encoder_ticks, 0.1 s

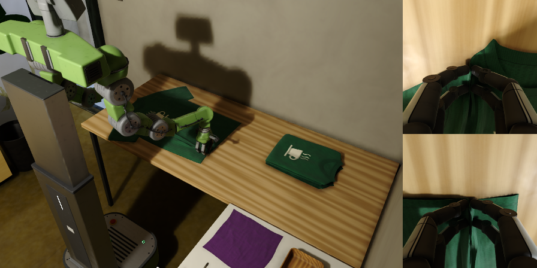R joints 14 6 35 42 150 99 -44, 523 -306 15, 0 0 -100, -100 0 0, 0, tips 18 -8 144, 18 8 144, -18 9 144, -18 -8 144. L joints 13 10 23 52 148 103 -45, 524 299 15, 0 0 -100, 100 0 0, 0, tips 18 9 144, 18 -8 143, -18 -8 144, -18 9 144. Torso joints 806. Base. Camera -651 -1101 1305, 63 44 -64, 57 -82 0
2206,2119,2442,2524,3751,3176,1544,0,18,-8,144,18,8,144,-18,9,144,-18,-8,144,2194,2161,2314,2645,3726,3225,1533,0,18,9,144,18,-8,143,-18,-8,144,-18,9,144,806,0,0,2048

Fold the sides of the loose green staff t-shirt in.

2206,2110,2463,2532,3738,3204,1532,0,18,20,125,18,-32,113,-18,-32,112,-18,31,114,2195,2147,2337,2661,3710,3258,1516,0,18,-20,125,18,31,113,-18,32,113,-18,-31,114,806,0,0,2048
